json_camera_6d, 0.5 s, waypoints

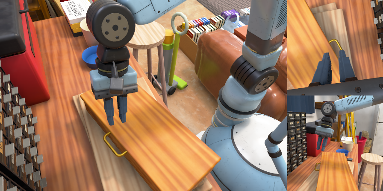R -67 53 521, -1 86 51, -93 18 -33, 20. Camera 671, 1 -65 -76
{"arm": {"position": [-0.067, 0.053, 0.521], "rotation": [0.378, 0.472, -0.796, -0.926, 0.185, -0.330], "gripper": 0.020}}

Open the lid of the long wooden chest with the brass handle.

{"arm": {"position": [-0.089, 0.126, 0.581], "rotation": [0.628, 0.646, -0.433, -0.759, 0.386, -0.524], "gripper": 0.020}}
